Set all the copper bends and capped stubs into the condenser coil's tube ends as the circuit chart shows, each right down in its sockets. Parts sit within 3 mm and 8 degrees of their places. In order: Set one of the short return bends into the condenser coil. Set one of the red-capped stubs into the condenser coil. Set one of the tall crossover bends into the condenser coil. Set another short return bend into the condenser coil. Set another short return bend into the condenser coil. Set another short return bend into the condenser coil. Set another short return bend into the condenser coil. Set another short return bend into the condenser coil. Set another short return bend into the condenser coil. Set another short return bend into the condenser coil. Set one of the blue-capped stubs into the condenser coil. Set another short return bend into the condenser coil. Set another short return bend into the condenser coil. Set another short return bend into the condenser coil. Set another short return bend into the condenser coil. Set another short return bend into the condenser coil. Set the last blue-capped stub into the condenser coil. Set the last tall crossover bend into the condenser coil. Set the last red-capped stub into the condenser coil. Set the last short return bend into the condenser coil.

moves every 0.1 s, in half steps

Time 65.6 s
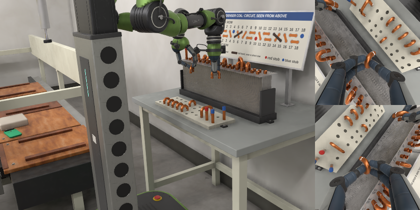C517 R559578613513585551521447582007t500488645i512512646m488511646e492515541 L536579658543589485416545529006t500511645i512488647m488488647e441516652

R577424486503554500500 L544428503499448499500
R580426486501554499500 L547434503499448496500
R581430485501554499500 L552440503500448492500
R584432485501554499500 L558446503499448490500
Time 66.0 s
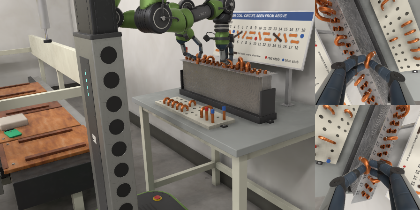C517 R572567610527584546543446572006t500488645i512512646m488511646e495516546 L544568658547588498412547505006t500511645i512488647m488488647e446517652

R584436485503554497500 L562454505499448487500
R587444485503552494500 L568460505498448489500
R590454485506552492500 L572470507497450491500
R594474484504552493500 L575482507497450497500
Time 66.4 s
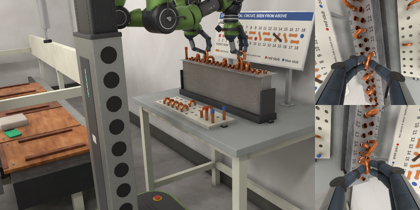C517 R586558608542583538560444556006t500488645i512512646m488511646e501517551 L555563660551585511417552480006t500511645i512488647m488488647e454518653

R593496485503550497500 L578494507497450500500
R578530487499542501500 L580512507498456504500
R558556489498532504500 L578526507500464508500t500491497
R533566494497520503500 L558536506500478508500
